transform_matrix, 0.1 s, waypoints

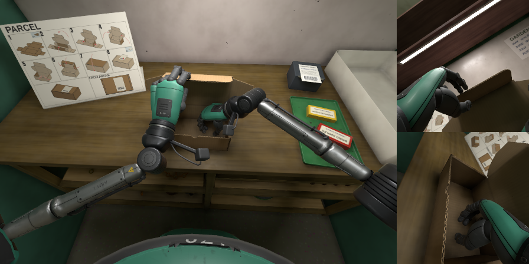R 483 -15 18, 1 0 -100, 44 90 1, 24, tips 14 27 124, 23 67 125, 6 66 125, -10 40 66, -21 39 59. L 479 63 232, 92 -16 -34, -35 1 -94, 24, tips 15 -28 125, 24 -67 125, 6 -66 126, -10 -40 66, -21 -39 59. Base. Head 3 50. Camera 105 4 540, 58 4 -81, 6 -100 0
right matrix: -0.899 0.437 0.012 0.483 0.437 0.899 0.000 -0.015 -0.010 0.005 -1.000 0.018; gripper: 0.024; thumb: 0.014 0.027 0.124; index: 0.023 0.067 0.125; middle: 0.006 0.066 0.125; ring: -0.010 0.040 0.066; little: -0.021 0.039 0.059
left matrix: -0.158 -0.346 0.925 0.479 -0.986 0.014 -0.164 0.063 0.044 -0.938 -0.343 0.232; gripper: 0.024; thumb: 0.015 -0.028 0.125; index: 0.024 -0.067 0.125; middle: 0.006 -0.066 0.126; ring: -0.010 -0.040 0.066; little: -0.021 -0.039 0.059
base: 0.000 0.000 0.000
head: 0.056 0.879

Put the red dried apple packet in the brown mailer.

right matrix: -0.900 0.436 0.004 0.483 0.436 0.900 0.002 -0.015 -0.002 0.003 -1.000 0.038; gripper: 0.054; thumb: 0.018 0.007 0.124; index: 0.023 0.081 0.125; middle: 0.006 0.081 0.125
left matrix: -0.113 -0.452 0.885 0.478 -0.993 0.025 -0.114 0.083 0.029 -0.891 -0.452 0.242; gripper: 0.048; thumb: 0.015 -0.013 0.125; index: 0.024 -0.081 0.125; middle: 0.006 -0.080 0.126
head: 0.064 0.880
